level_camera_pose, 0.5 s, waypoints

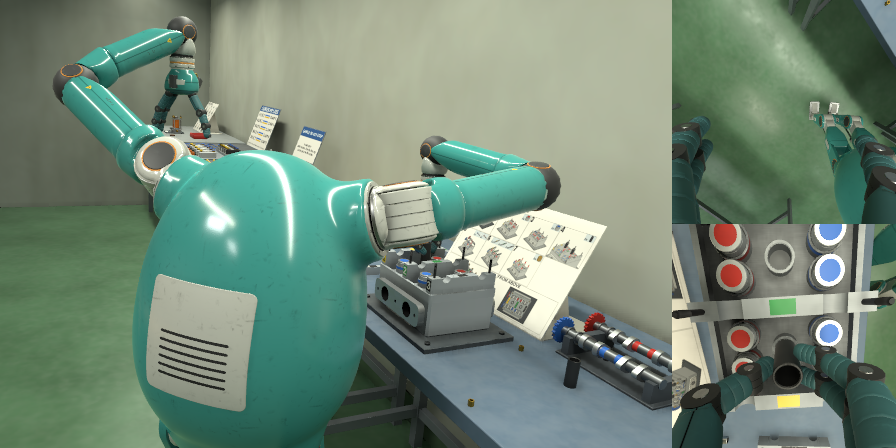R 250 375 1332, 2 100 -7, -92 -1 -40, 15, tips 0 -16 145, 12 16 146, -12 16 146. L -380 145 1454, 0 100 0, 93 0 -36, 126, tips 0 75 145, 12 -74 147, -12 -74 147. Base. Camera 1400, 2 24 97, 100 -7 0
R563594583502600493408499460015t500500500i500500500m500500500 L405536613500600500593500464126t500500500i500500500m500500500 B500500500

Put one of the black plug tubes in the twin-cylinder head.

R562595584504599487408499460000t500505498i500496499m500495498
